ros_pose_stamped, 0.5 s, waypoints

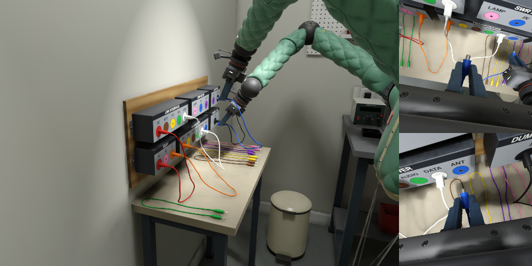R 794 -142 958, 59 0 -81, 0 -100 0, 14. L 738 43 1115, 37 0 -93, 0 -100 0, 14. Base. Camera 424 1116 1321, 34 -89 -30, -93 -36 1
right_pose: {position: {x: 0.7944, y: -0.1417, z: 0.9583}, orientation: {x: 0.951, y: -0.002, z: 0.310, w: 0.001}}
right_gripper: {position: 0.0139}
left_pose: {position: {x: 0.7383, y: 0.0433, z: 1.1152}, orientation: {x: -0.982, y: 0.001, z: -0.187, w: 0.001}}
left_gripper: {position: 0.0139}
base: {forward: 0.0000, left: 0.0000, turn_left: 0.000}

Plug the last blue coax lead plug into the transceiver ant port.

right_pose: {position: {x: 0.8147, y: -0.1421, z: 0.9292}, orientation: {x: 0.951, y: -0.001, z: 0.310, w: 0.001}}
right_gripper: {position: 0.0000}
left_pose: {position: {x: 0.7509, y: 0.0418, z: 1.0913}, orientation: {x: -0.982, y: 0.001, z: -0.188, w: 0.002}}
left_gripper: {position: 0.0000}
base: {forward: -0.0001, left: -0.0001, turn_left: 0.000}
